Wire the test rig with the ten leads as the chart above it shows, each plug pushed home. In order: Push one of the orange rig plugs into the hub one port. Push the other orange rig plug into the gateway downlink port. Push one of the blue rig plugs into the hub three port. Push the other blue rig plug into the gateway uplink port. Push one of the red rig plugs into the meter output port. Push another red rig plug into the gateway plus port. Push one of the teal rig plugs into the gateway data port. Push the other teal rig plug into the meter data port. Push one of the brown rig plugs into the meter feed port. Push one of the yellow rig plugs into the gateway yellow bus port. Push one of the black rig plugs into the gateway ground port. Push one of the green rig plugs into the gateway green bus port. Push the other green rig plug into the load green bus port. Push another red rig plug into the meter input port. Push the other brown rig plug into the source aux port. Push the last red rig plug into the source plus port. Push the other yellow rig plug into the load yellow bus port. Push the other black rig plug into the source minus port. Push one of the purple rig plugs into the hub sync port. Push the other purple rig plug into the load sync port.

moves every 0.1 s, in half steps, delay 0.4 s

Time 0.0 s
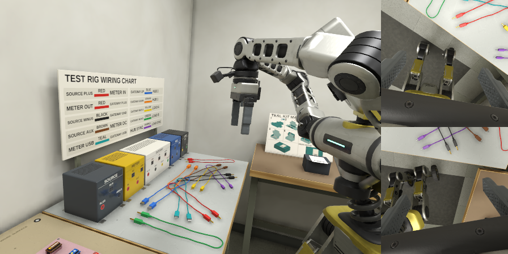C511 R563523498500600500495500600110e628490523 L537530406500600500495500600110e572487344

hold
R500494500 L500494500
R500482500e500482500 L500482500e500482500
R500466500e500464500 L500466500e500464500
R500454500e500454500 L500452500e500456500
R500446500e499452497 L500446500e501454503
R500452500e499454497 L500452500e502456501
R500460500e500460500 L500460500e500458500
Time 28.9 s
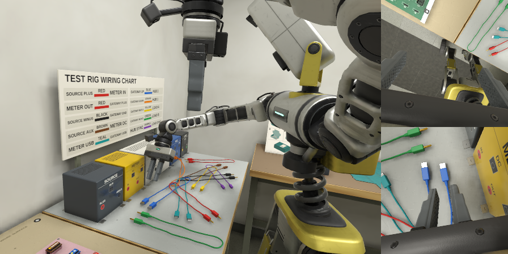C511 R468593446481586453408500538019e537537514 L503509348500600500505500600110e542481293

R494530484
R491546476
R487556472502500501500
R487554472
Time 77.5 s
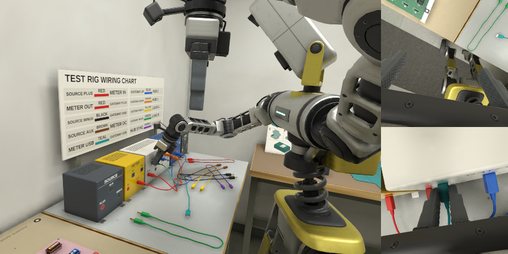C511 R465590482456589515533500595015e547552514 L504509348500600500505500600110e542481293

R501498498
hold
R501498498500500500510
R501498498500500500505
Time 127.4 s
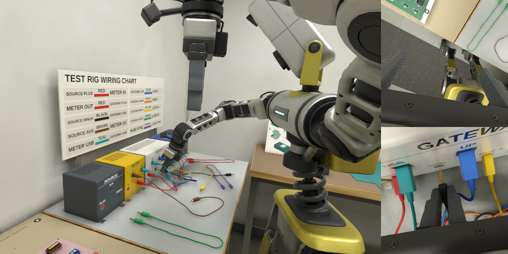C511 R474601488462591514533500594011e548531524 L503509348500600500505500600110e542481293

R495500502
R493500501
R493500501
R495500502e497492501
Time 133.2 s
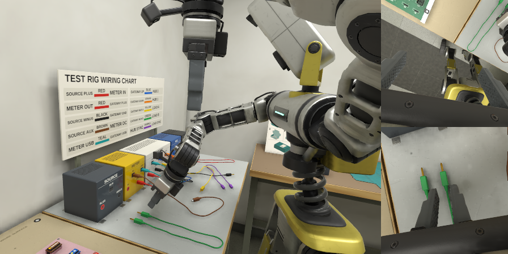C511 R474600414453586518536500593019e514541474 L503509348500600500505500600110e542481293

hold
R500502500
R500500500
hold
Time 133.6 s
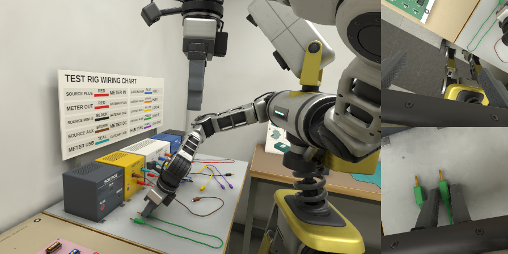C511 R469609416453586518536500593019e515544473 L503509348500600500505500600110e542481293

R500500500500500500481
hold
hold
hold
R500496500
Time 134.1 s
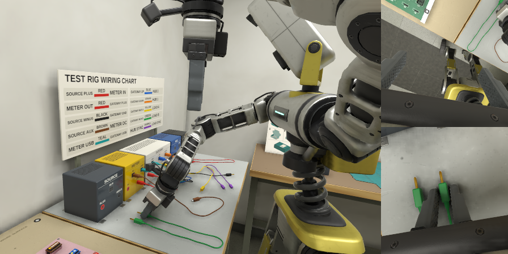C511 R469610416453586518536500593019e516544473 L503509348500600500505500600110e542481293

R500474500
R500448500
R500426500
R502412505e490458517
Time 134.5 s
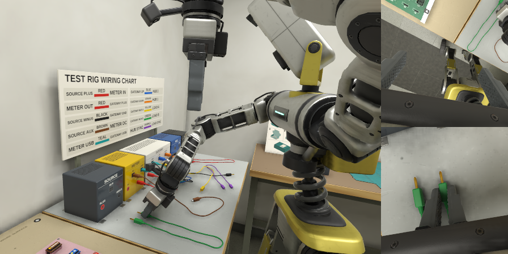C511 R469610416453586518536500593011e516544473 L503509348500600500505500600110e542481293

R510418527e495456535
R521436554e506464558
R532466579e522478581
R538490593e536488592
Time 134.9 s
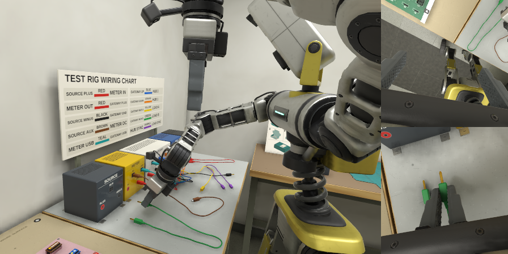C511 R469598416453586518535500594011e514540475 L503509348500600500505500600110e542481293

R539502600
R539504600500498500500
R542504599
R542502599
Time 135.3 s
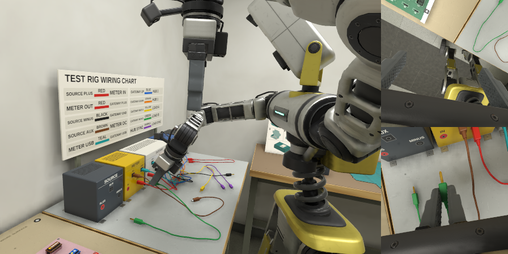C511 R474586429453586518535500594011e516533487 L503509348500600500505500600110e542481293

R540502598e579478581
R539502600e587474574
R539500600e597474567
R542502599501498498500
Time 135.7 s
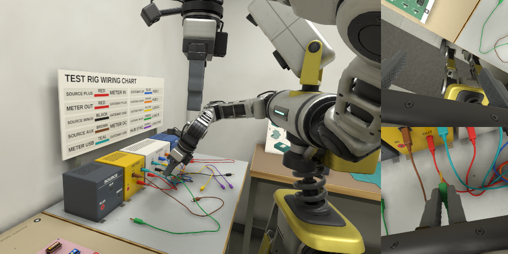C511 R484587454452586517534501594011e533531513 L503509348500600500505500600110e542481293

R542502599
R539502600
R539502600
R538502599
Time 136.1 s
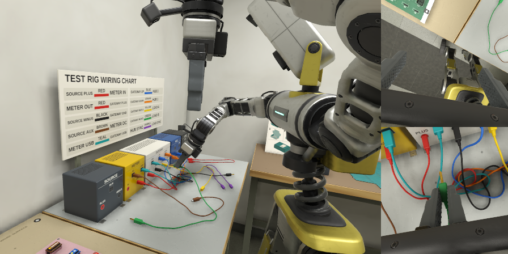C511 R493587476453586517534500594011e554525528 L503509348500600500505500600110e542481293

R525510602
R504520599
R469532580
R437542559
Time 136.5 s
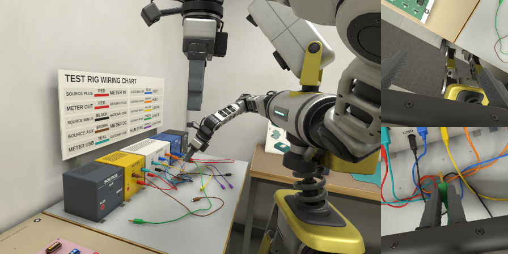C511 R501588494453587516533500594011e573521534 L503509348500600500505500600110e542481293

R429542539502498501500
R438536524
R456526515
R469516510
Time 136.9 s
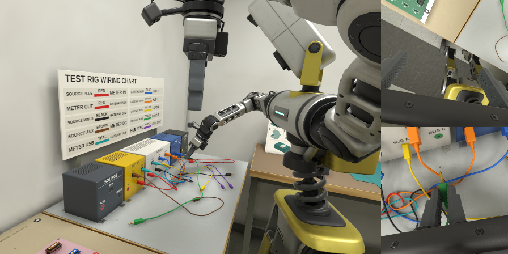C511 R498593514453587516533500594011e585517534 L504509348500600500505500600110e542481293

R484508506
hold
R501500498
hold
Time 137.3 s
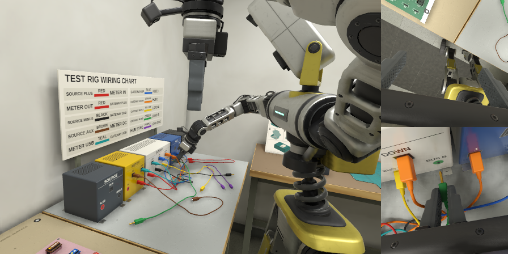C511 R486600519453586517533500595011e574522534 L503509348500600500505500600110e542481293

hold
R496500500498500499500
R491500500
R488498503
R484498506
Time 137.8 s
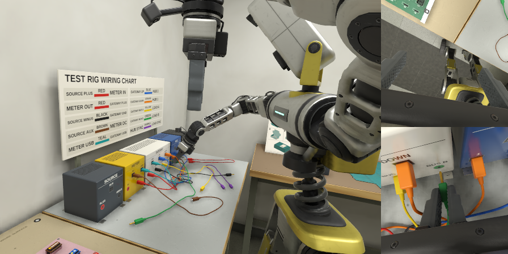C511 R485601519452586517533500595011e572522533 L503509348500600500505500600110e542481293

R479500508e478498496
R472500509500500500500
R466500511
R466500511
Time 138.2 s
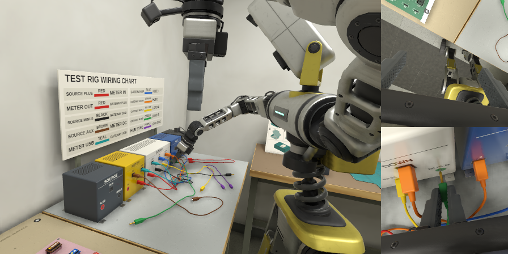C511 R483601519453587516533500595011e571523533 L503509348500600500505500600110e542481293

R472500509
R479498508500500504500
R490498502
R501498498
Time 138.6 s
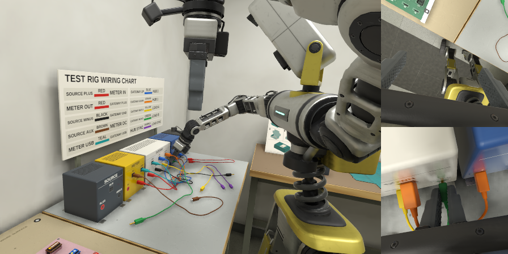C511 R479601521454588516533500594012e566523532 L504509348500600500506500600110e542481293

R502498496
R502498496
hold
hold
